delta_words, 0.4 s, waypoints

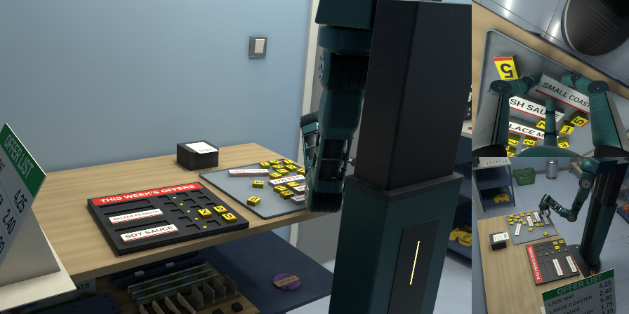R 307 572 1391, 0 100 0, -86 0 -51, 42, tips 0 -29 152, 25 15 152, -25 15 152. Base. Camera 1377, 2 32 95, 100 -5 0

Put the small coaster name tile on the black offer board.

R up 5 close 19t500516493i478487490m522488490 B500500500
